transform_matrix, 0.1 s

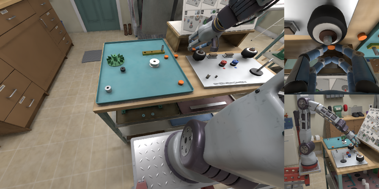R 779 -175 56, 59 -1 -80, 1 100 0, 17, tips 18 -17 146, 18 16 146, -18 6 143, -18 -7 143. Base. Camera 318 179 317, 57 -9 -81, -16 -99 0
matrix: -0.804 0.009 0.594 0.779 0.005 1.000 -0.008 -0.175 -0.594 -0.004 -0.804 0.056; gripper: 0.017; thumb: 0.018 -0.017 0.146; index: 0.018 0.016 0.146; middle: -0.018 0.006 0.143; ring: -0.018 -0.007 0.143
base: 0.000 0.000 0.000

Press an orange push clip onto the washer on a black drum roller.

matrix: -0.806 0.032 0.591 0.762 0.023 0.999 -0.022 -0.211 -0.592 -0.004 -0.806 0.089; gripper: 0.002; thumb: 0.018 -0.007 0.143; index: 0.018 0.003 0.142; middle: -0.018 0.004 0.142; ring: -0.018 -0.005 0.142
